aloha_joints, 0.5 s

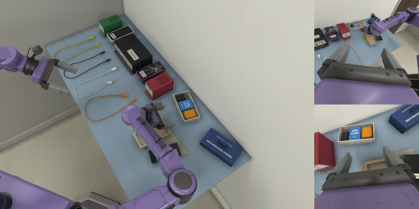R joints 78 46 91 103 -8 118 63, 605 -284 81, 54 -55 -64, -72 -70 -1, 94. L joints 164 31 19 111 46 -49 102, 500 76 320, 22 -84 -50, -97 -26 1, 94. Torso joints 681. Base. Camera 108 -416 1023, 49 18 -85, 34 -94 0
[2.862, 0.541, 0.329, 1.936, 0.801, -0.854, 1.773, 1.00, 1.366, 0.802, 1.586, 1.794, -0.147, 2.063, 1.101, 1.00, 0.681, 0.000, 0.000, 0.000]

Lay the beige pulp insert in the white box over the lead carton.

[2.861, 0.540, 0.329, 1.935, 0.801, -0.852, 1.772, 1.00, 1.408, 0.859, 1.509, 2.098, -0.225, 2.273, 1.108, 1.00, 0.681, 0.000, 0.000, 0.000]
